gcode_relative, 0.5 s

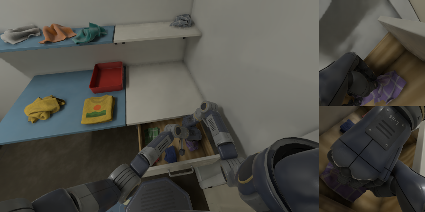R 442 -282 675, 9 -24 -97, 0 97 -24, 0, tips 19 44 124, 20 59 124, 8 52 126, -13 50 121, -27 52 109. L 365 -286 676, 14 -21 -97, 12 97 -19, 0, tips 13 -33 124, 17 -47 124, 4 -46 126, -12 -47 122, -27 -49 109. Base. Head -10 52. Camera 106 -23 1410, 61 -10 -79, -17 -98 -1

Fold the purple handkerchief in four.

T1 G91 G1 X0.4 Y2.9 Z-4.1 A0.1 B0.1 C0.0 S0.0
T2 G91 G1 X-0.7 Y2.9 Z-4.9
